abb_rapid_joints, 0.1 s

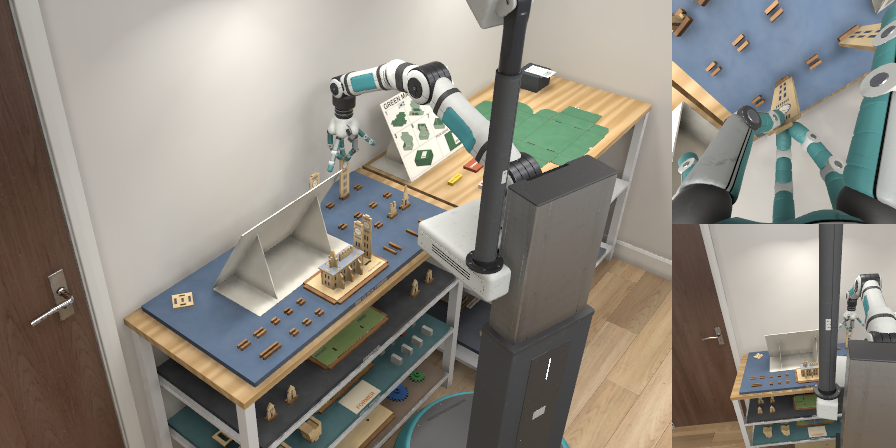R joints -4 60 57 0 63 -13, 764 54 186, 0 0 -100, 95 30 0, 10, tips 0 -13 147, 113 -36 129, 8 11 147, -7 10 147, -111 -36 131. Torso joints 794. Base. Camera -1073 1237 1461, 69 -43 -58, -54 -84 -1
MoveAbsJ [-4.3,59.6,57.2,0.1,62.9,-13.1], vmax, fine, tool0;
g_MoveTo 9.6;
Set_thumb [0.0,-12.9,146.8];
Set_index [112.9,-36.2,129.2];
Set_middle [7.7,10.8,146.7];
Set_ring [-7.5,9.7,146.9];
Set_little [-111.0,-36.0,130.9];
Set_torso [794.2];
Set_base [0.0,0.0,0.0];

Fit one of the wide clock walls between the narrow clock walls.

g_MoveTo 0.0;
Set_thumb [0.0,-8.3,146.3];
Set_index [113.1,-36.2,129.5];
Set_middle [4.8,7.2,146.2];
Set_ring [-4.2,6.2,146.1];
Set_little [-113.2,-37.3,128.7];
